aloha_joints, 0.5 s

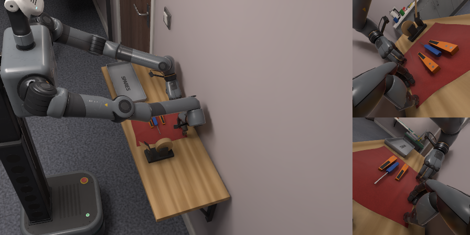R joints 65 13 -45 22 94 -69 -86, 666 -90 877, 0 0 -100, 0 100 0, 30, tips 16 24 124, 26 70 124, 6 70 125, -13 40 67. L joints 46 23 -40 60 76 -62 -66, 659 79 878, 14 1 -99, -8 100 0, 29, tips 17 -24 123, 26 -69 124, 6 -70 125, -13 -41 67. Torso joints 762. Base. Camera 254 -1188 2254, 22 63 -74, 97 -24 7
[0.811, 0.409, -0.692, 1.047, 1.320, -1.076, -1.154, 0.31, 0.017, -0.024, 0.123, 0.026, -0.069, 0.124, 0.006, -0.070, 0.125, -0.013, -0.041, 0.067, 1.132, 0.234, -0.793, 0.378, 1.646, -1.211, -1.506, 0.31, 0.016, 0.024, 0.124, 0.026, 0.070, 0.124, 0.006, 0.070, 0.125, -0.013, 0.040, 0.067, 0.762, 0.000, 0.000, 0.000]

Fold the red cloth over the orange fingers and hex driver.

[0.815, 0.398, -0.694, 1.020, 1.323, -1.069, -1.170, 0.32, 0.017, -0.024, 0.123, 0.025, -0.071, 0.125, 0.006, -0.070, 0.124, -0.013, -0.041, 0.067, 1.135, 0.226, -0.777, 0.361, 1.633, -1.212, -1.515, 0.30, 0.017, 0.025, 0.123, 0.026, 0.070, 0.124, 0.006, 0.068, 0.124, -0.013, 0.040, 0.067, 0.762, 0.000, 0.000, 0.000]
